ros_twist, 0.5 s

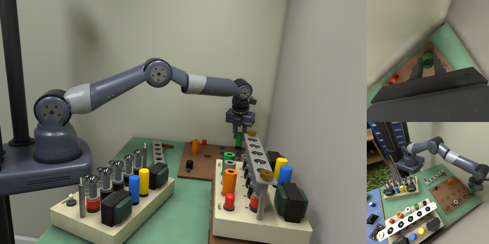R 771 -117 873, 24 16 -96, 55 -84 0, 27. Base. Camera 33 -991 1255, 44 85 -29, 89 -44 7

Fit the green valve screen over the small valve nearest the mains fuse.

twist: {linear: {x: -0.158, y: -0.037, z: 0.048}, angular: {x: -0.02, y: 0.00, z: -0.08}}
gripper: {position: 0.000}
cmd_vel: {linear: {x: 0.000, y: 0.000}, angular: {z: 0.000}}
